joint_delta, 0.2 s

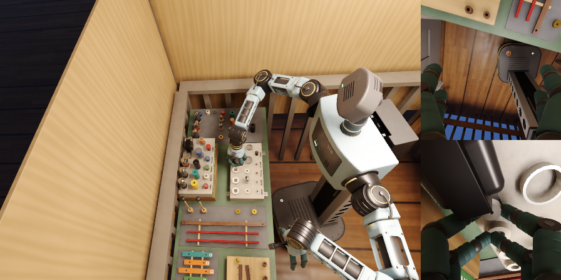R joints 50 57 -73 111 -115 70 87, 436 -187 895, 12 18 -98, -83 56 0, 17, tips 18 -16 130, 19 17 130, -19 5 126, -19 -5 126. L joints 103 85 -88 133 -79 100 -41, 340 300 1120, 0 0 -100, 0 -100 0, 112, tips 19 66 131, 19 -66 131, -19 -66 131, -19 66 131. Torso joints 782. Base. Camera 537 432 2176, 0 -53 -85, -97 19 -12

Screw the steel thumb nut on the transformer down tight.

R505501499500513503461501t500499500i500501500m500501500r500499500 L500500500500500500500500 B500500500
